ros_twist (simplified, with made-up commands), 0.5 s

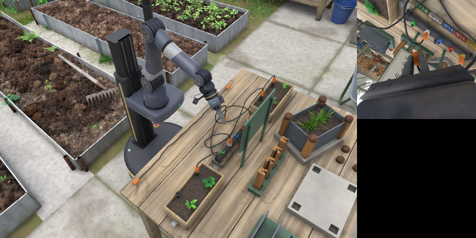R 588 -56 219, 66 -14 -74, -49 67 -56, 16. Base. Camera 1018 -818 1220, -45 48 -75, 77 63 -6

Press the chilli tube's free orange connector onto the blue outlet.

twist: {linear: {x: 0.079, y: 0.103, z: -0.102}, angular: {x: 0.99, y: 0.20, z: -0.26}}
gripper: {position: 0.000}
cmd_vel: {linear: {x: 0.000, y: 0.000}, angular: {z: 0.000}}
